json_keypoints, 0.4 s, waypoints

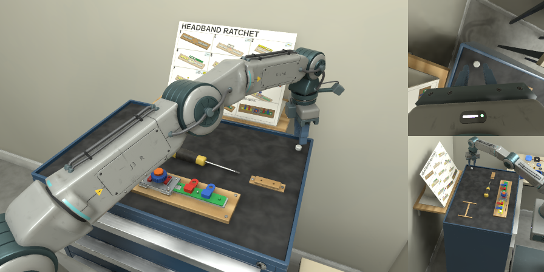R 722 -320 46, 7 -10 -99, -87 -50 -1, 33. Base. Camera -39 -368 538, 74 35 -57, 43 -90 0
{"arm": {"points": [714.2, -308.1, 165.1, 744.8, -307.0, 46.1, 699.2, -333.1, 45.8]}, "base": [0.0, 0.0, 0.000]}

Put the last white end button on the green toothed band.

{"arm": {"points": [715.3, -309.8, 135.8, 744.8, -307.6, 16.5, 699.2, -333.7, 16.3]}}
